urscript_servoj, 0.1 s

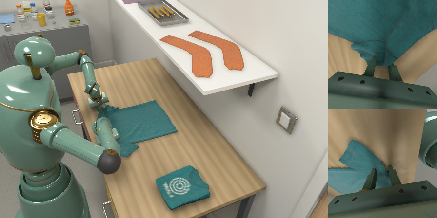R joints 96 55 -108 141 -146 77 -21, 377 -153 25, 22 24 -94, -97 0 -23, 32. L joints 92 37 -100 130 103 -122 49, 406 170 26, 23 25 -94, -97 0 -23, 32. Torso joints 241. Base. Camera 163 -1237 1142, 33 71 -62, 92 -40 3
servoj([1.6691, 0.9663, -1.8765, 2.4600, -2.5447, 1.3359, -0.3610]) # right
rq_move(180) # right
servoj([1.6004, 0.6404, -1.7495, 2.2753, 1.8034, -2.1368, 0.8638]) # left
rq_move(182) # left
set_torso([0.241])
set_base([0.000, 0.000, 0.0000])

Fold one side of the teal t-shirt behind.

servoj([1.7219, 0.9605, -1.8479, 2.4665, -2.4486, 1.3775, -0.3937]) # right
rq_move(170) # right
servoj([1.6408, 0.6378, -1.7299, 2.2952, 1.8750, -2.1656, 0.8906]) # left
rq_move(173) # left
